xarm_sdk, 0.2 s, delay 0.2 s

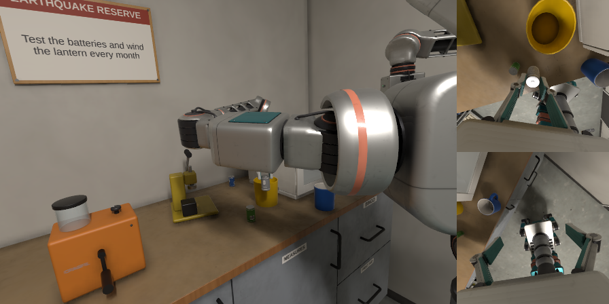R 419 10 319, 0 0 -100, 0 -100 0, 144. L 437 457 171, -16 -4 -99, 19 -98 1, 32. Camera -413 406 440, 96 22 -19, 20 -98 -8
right.set_servo_cartesian([418.7, 9.7, 319.1, 180.0, 0.0, 0.0])
right.set_gripper_position(849)
left.set_servo_cartesian([436.8, 457.2, 171.1, 179.6, 9.4, 10.9])
left.set_gripper_position(190)

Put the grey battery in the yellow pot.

right.set_servo_cartesian([418.7, 9.6, 319.2, 180.0, 0.1, 0.0])
right.set_gripper_position(850)
left.set_servo_cartesian([535.5, 463.0, 198.9, 179.8, 8.9, 24.3])
left.set_gripper_position(0)
